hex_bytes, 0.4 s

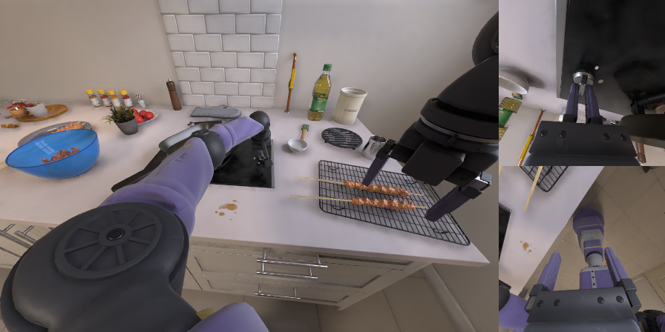R 212 183 152, 0 100 0, 64 0 -77, 68. L 49 389 531, 11 92 38, -99 14 -5, 10. Camera 423, 0 65 76, 100 0 0

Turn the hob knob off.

8067FF8028008008000008057FD7FD7FE811AA8E35
